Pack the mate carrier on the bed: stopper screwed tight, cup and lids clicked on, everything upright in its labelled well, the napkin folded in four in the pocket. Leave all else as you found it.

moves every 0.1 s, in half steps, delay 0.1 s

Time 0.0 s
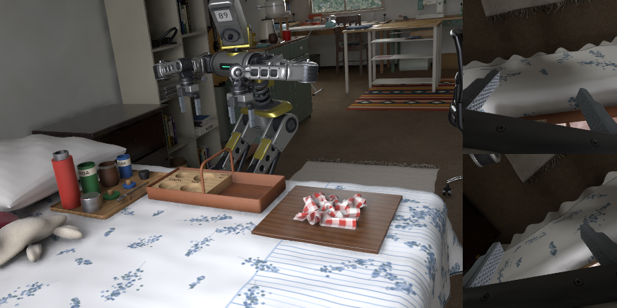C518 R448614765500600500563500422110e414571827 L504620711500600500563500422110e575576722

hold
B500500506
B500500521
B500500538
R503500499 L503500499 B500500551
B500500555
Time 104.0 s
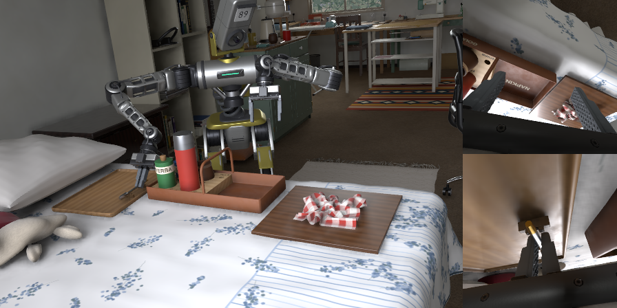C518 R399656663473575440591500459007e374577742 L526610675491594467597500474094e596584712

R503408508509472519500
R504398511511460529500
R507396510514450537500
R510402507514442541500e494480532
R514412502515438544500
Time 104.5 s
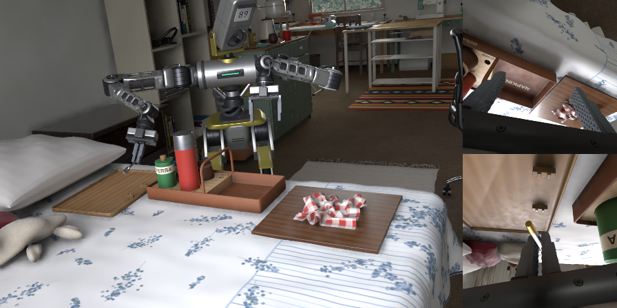C518 R400631666475575438597523488007e370571754 L526610675491594467597500474094e596584712

R519424497513438545500
R522434495513438545500
R525438494513438545500
R527442493511436544500
R534450493508436545500
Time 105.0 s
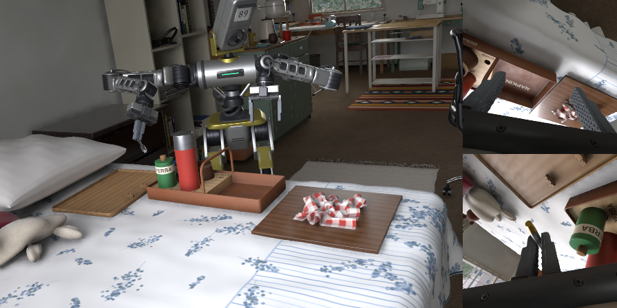C518 R406610665481573435568557545007e370567756 L526610675491594467597500474094e596584712

R542460495504436545500
R551468499502436545500e504482491
R557476499501436542500e505478489
R562480499500434544500
R564484500498434543500
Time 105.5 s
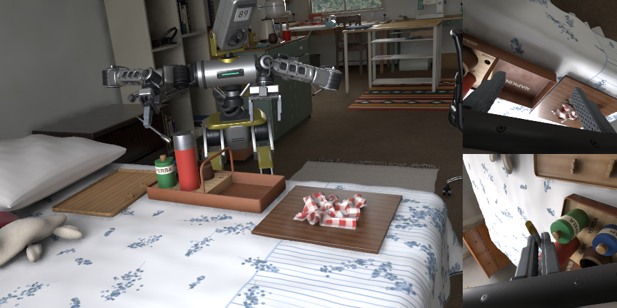C518 R418599664493570429502571570007e371562754 L526610675491594467597500474094e596583712

R565484501497434540500
R565486501497434540500
R567490497495436541500e517474472
R569494493492436542500e517470471
R571500492488434541500
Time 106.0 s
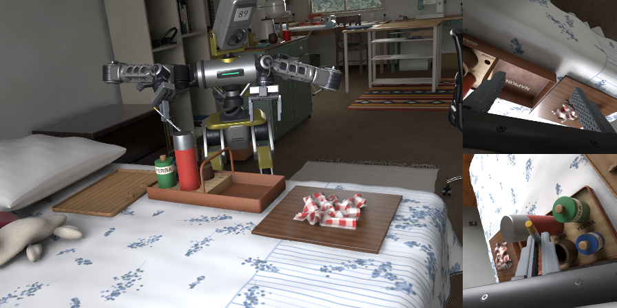C518 R437595664510569428435559548007e374557748 L526610675491594467597500474094e596584712

R573504489486434537500
R574508487484434537500
R575510485484434537500
R576516481482434536500e533478456
R578528478481436533500
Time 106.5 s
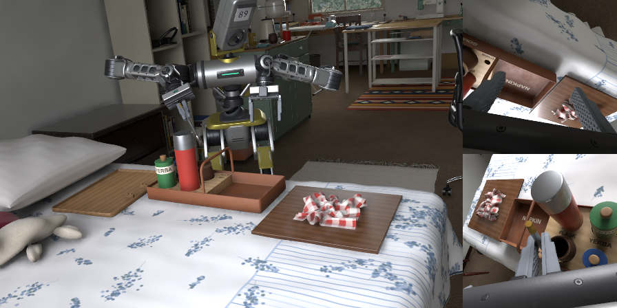C518 R457597661530566431405530488007e380552737 L526610675491594467597500474094e596584712

R576546472481446527500
R569564467483460519500
R555570470487472510500
R538568478491482505500
R519560487495490502500
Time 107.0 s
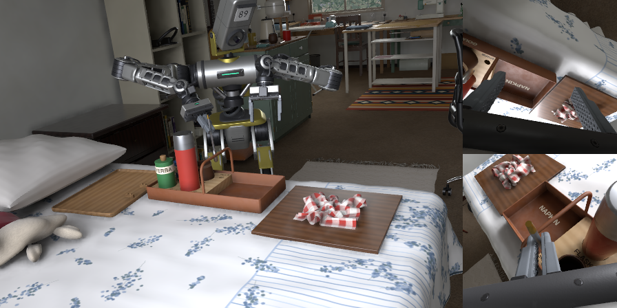C518 R478612653546564438418503443007e393555719 L526610675491594467597500474094e596584712

R507548494
R501526498
hold
hold
hold
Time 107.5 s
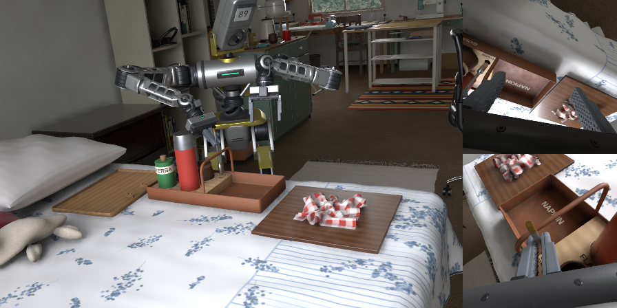C518 R480621652547563439420502440007e394560717 L526610675491594467597500474094e596584712

hold
R500512500
R500526500
R500534500
R500536500
R500536500
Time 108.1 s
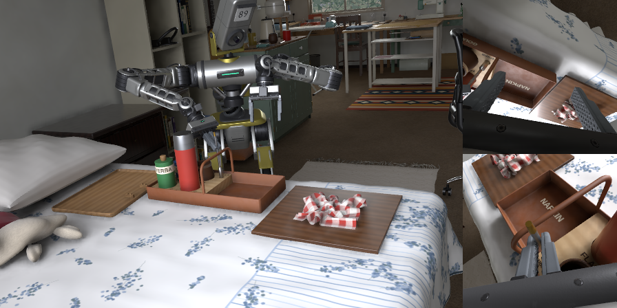C518 R480627652547563439420502440007e394565716 L526610675491594467597500474094e596584712

R500530500
R499518502
hold
hold
R500502500
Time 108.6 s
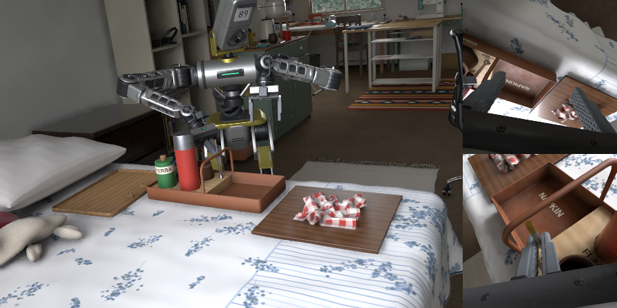C518 R480632652548563438420502440007e394569716 L526610675491594467597500474094e596584712

R500502500499500502515 L500500500500502500500
L500500500500514496500
R497500503 L503498499499528488500
R486486516 L503498497497542481500
R475468531503504499500 L503498497496552479500
R468458538511520494500 L503496499496556479500
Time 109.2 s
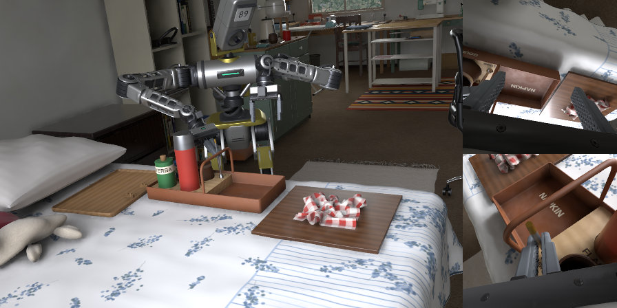C518 R479630653548562438420502440012e393568717 L527610674492594468589492456094e596582712

R471456535519536491500 L503496497496556479500
R478466525524546486500 L503498497496556479500
R484474517524552485500 L503498497497556477500
R487480514524552485500 L503498497497554477500
R489480515524552485500 L503496497496554479500
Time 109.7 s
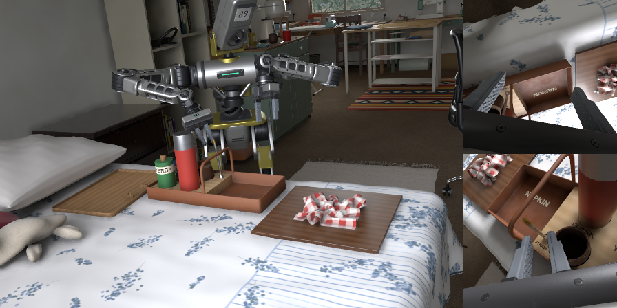C518 R471620662530570435405520478022e389563721 L528609674496595468545474415094e596579711

R488478517524552485500e519476487 L503496497496556479500
R488478517524552485500 L503498497497556477500
R488480517524550485500 L503498497497556477500
R488480517526550485500 L504496495496556479500
R490480517526552485500 L504496495496554479500
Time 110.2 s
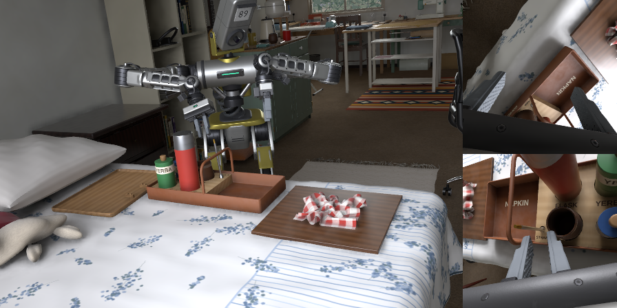C518 R468614667511582444411533531022e394557718 L529608673499594467489467406094e596576711

R490480517524552485500 L503498497498552479500
R489480519523550484500 L503498499498542484500
R490480517522548486500e510482498 L503498499499530488500
R493484515518540488500 L501500498499516493500
R496488509515528491500
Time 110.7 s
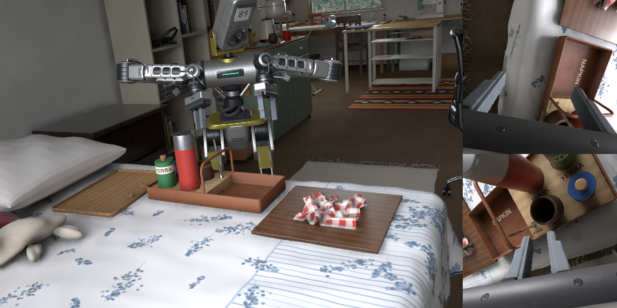C518 R465609671501591460439533572022e396554717 L529607672500594466451470418094e596575711

R498494505
hold
R500500500500500500500
hold
hold
B500500504
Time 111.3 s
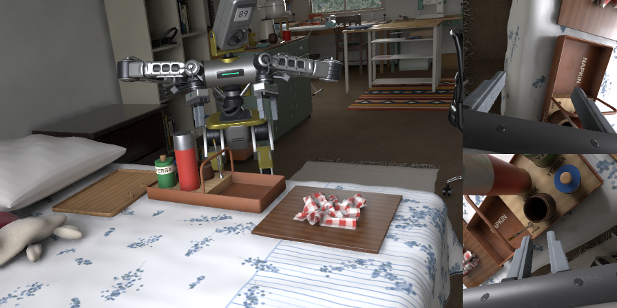C518 R464607672500594466450530581022e397553717 L529607672500594466449470419094e596575711

B499500512
B498500521
L502500501 B498500529
B498500536
L502500501 B497500544
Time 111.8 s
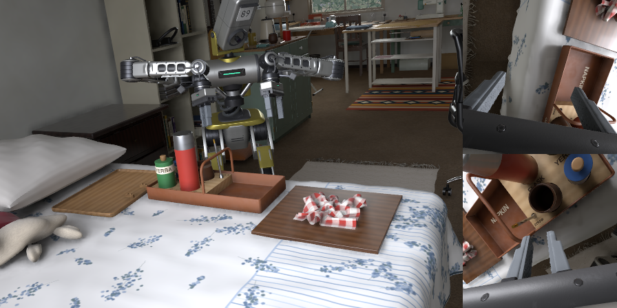C518 R475607671503594466443530577022e404553709 L539607676503594466456471415094e602575721

R502500501 B496500551
B496500557
B495500562
B495499567
R502500501 B495499572
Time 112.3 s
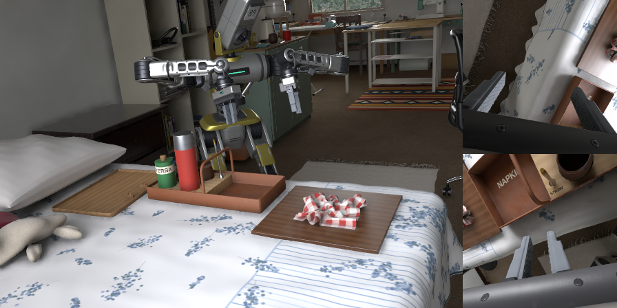C518 R498607671510594467429529564022e418553695 L560607689510594467474470408094e612575742

L500500500 B495500576
L502500501 B494500578
B494500579
B494499580
B494499580
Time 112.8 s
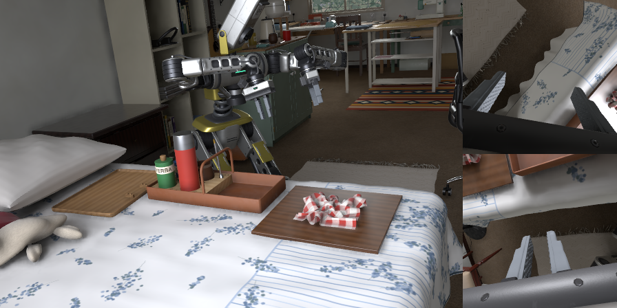C518 R531607679519594471413530540022e448553679 L585607715519594471503470405094e619575781

B494500579
B495500577
B495499575
B495499571
B495500567
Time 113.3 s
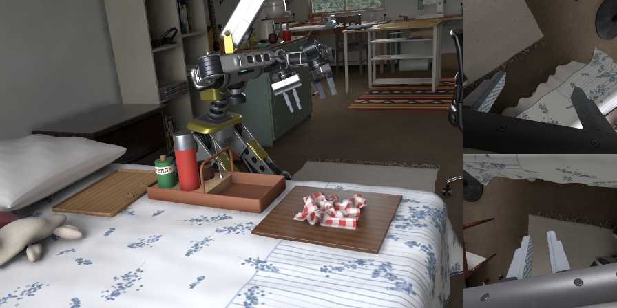C518 R561607697526594478405529512022e481553672 L602607747527594478531470410094e614575820

B496500562
B496500556
B496500549
B497500542
R499500497 L499500497 B498500535
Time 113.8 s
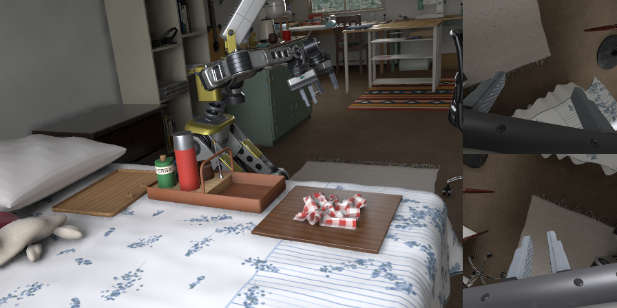C518 R579607717531594485405530490022e511553674 L607607775531594485551470419094e601575852

R499500497 B498500527
B498500519
B499500511
R499500497 L501500498 B501500504
B506500500
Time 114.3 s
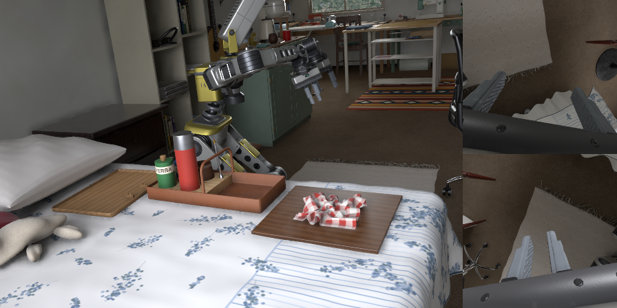C518 R584607722532594487406530483022e518553676 L608607783532594487556470423094e596575859

B514500499
B522500500
R502502501 B530500501
B537500501
B543500501
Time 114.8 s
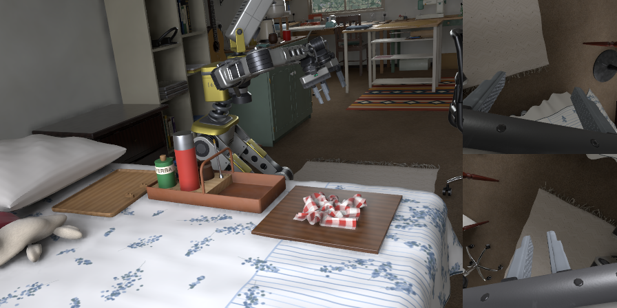C518 R594607718532594487406530484022e526553672 L618607778532594487556470423094e605575855

B549500501
B555500501
B560500502
B563500502
B566500501
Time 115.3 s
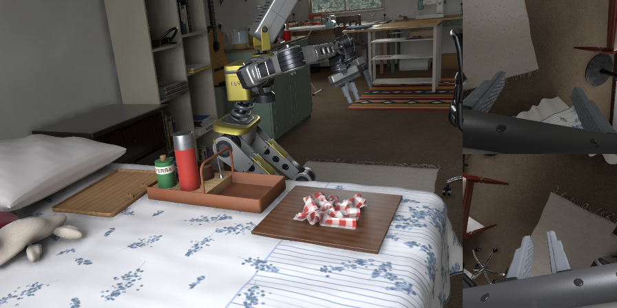C518 R622607707532594487406530483022e553553662 L646607768532594488557470423094e631575845

B568500501
B569500502
B569500502
B568500501
B566500501
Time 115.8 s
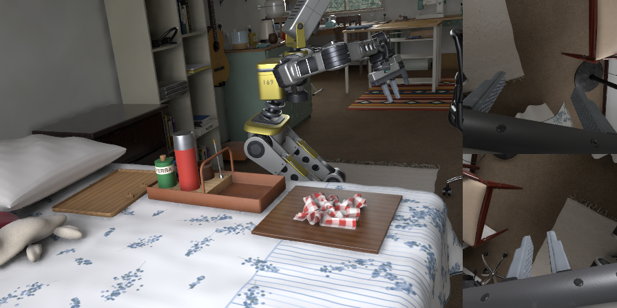C518 R658607694532594488406530482022e589553648 L682607754532594488557471423094e666575832

B564500501
B560500501
B556500501
B551500501
B545500501
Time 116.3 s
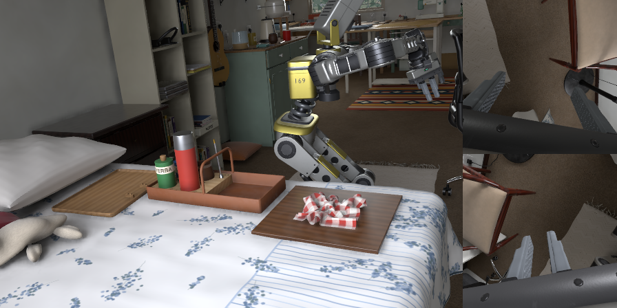C518 R690607682532594488406530482022e622553635 L713607742532594488557471424094e698575819

B539500501
B532501501
B524501501
B516500501
B508499500
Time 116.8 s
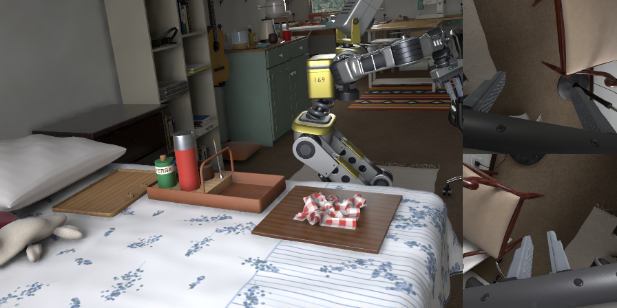C518 R708608675532594488406529482022e643553628 L731607736532594488558471424094e718575812

B502500498
B501500494
B502500487
B503500480
B504500474
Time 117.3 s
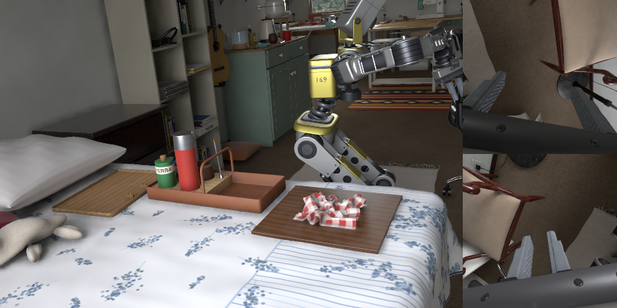C518 R707607672532594487406530484022e641553627 L732607732532594487555471422094e720575810

B505500468
R499500497 B506500461
L499500497 B506500455
B507499450
B508499445
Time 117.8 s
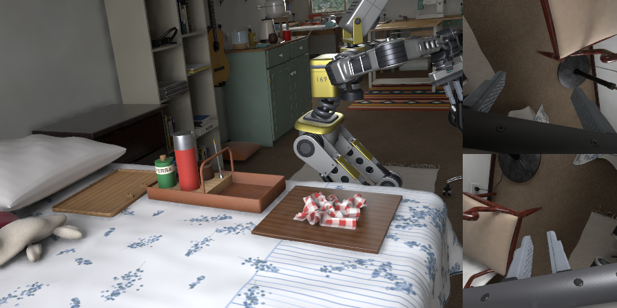C518 R697607658529594482405530498022e627553623 L731607714530594483543471415094e730575794

B509500440
L500500500500502500500 B509500435
B509499431
R498500499 B510499428
B511499425
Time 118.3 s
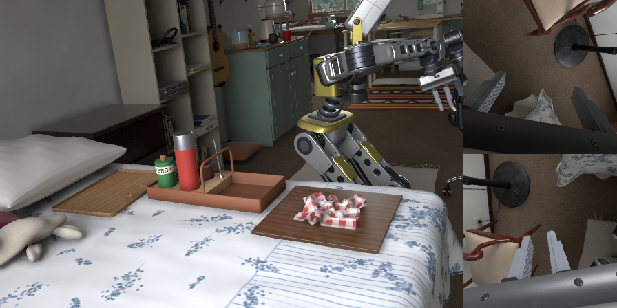C518 R675607636524594475408530525022e596553622 L723607680523594475518471406094e744575754

L500500500 B511500423
R500500500500502500500 B511499421
R500500500 B511499419
B512499418
B512499417
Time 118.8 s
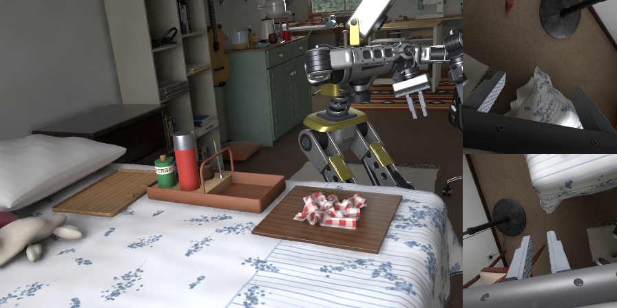C518 R644607620515594469420530552022e564553631 L703607647515594469488471405094e746575711

B511499418
B511499419
B511499420
B511500421
B511500424
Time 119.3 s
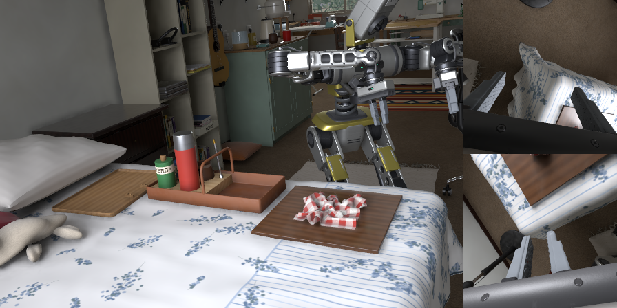C518 R612607614505594466438530573022e541553645 L676607624505594466462471412094e738575677

B511499427
B510499430
B509499434
B508500439
B508500443
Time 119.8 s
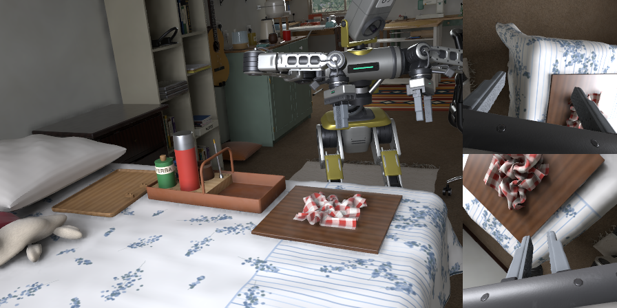C518 R579607617495594466462530588022e518553670 L643607608495594466438471427094e715575637

B507500448
B507499454
L502500501 B506499460
R501500498 B505500465
B504500471
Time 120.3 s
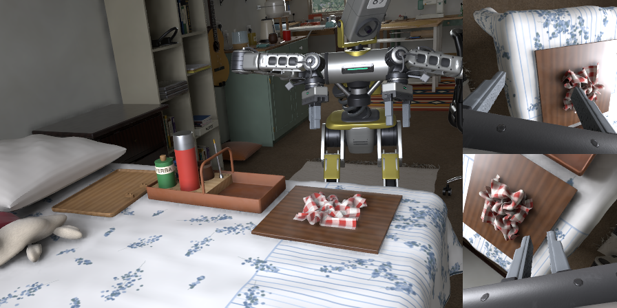C518 R562607623490594467477530593022e511553684 L624607604490594467427471438094e700575623

B503500478
R502500501500498500500 B502500485
R503500499 L503500499500498500500 B501500492
hold
hold
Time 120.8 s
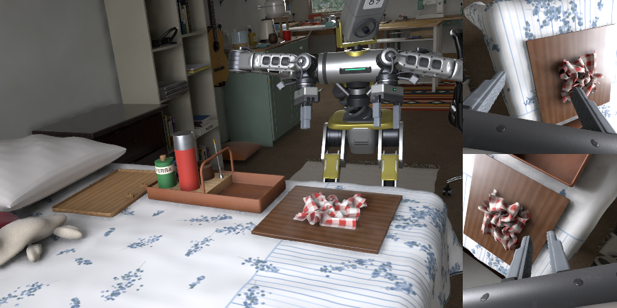C518 R556607626488594468482530594022e508554691 L616607603488594468424471442094e692575616

hold
hold
hold
B505500492
B515500479
B522499469
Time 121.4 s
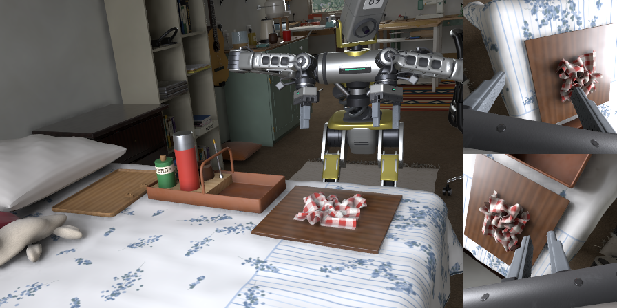C518 R552607626487594468484530594022e506553692 L612607601487594468422470445094e689575612

B519499472
B509500486
hold
hold
hold
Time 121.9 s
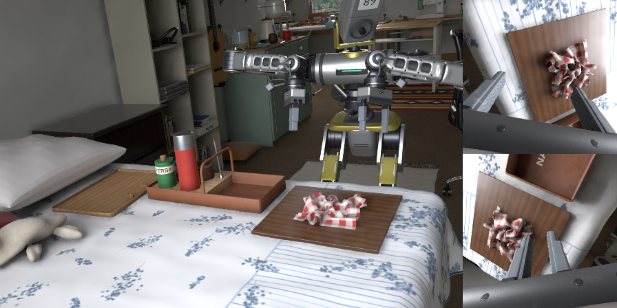C518 R546607625485594469489530595022e503554694 L604607597486594469419471449094e681575604

hold
hold
R495514478500490504522 L487514479495512496460
R490530454501480512500 L475530454490524493460
R486544433501472518500 L463544435487532490460
R483550420500466520500 L457550424483538488488
